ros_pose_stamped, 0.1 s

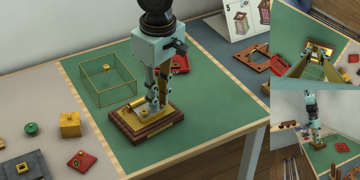R 551 -426 86, 0 0 -100, 94 34 0, 22. Camera 942 328 862, -30 -69 -66, -91 42 -4
pose: {position: {x: 0.5506, y: -0.4260, z: 0.0861}, orientation: {x: -0.575, y: -0.818, z: 0.001, w: 0.002}}
gripper: {position: 0.0220}

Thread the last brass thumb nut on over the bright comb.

pose: {position: {x: 0.5507, y: -0.4260, z: 0.0842}, orientation: {x: -0.675, y: -0.737, z: 0.001, w: -0.001}}
gripper: {position: 0.0000}
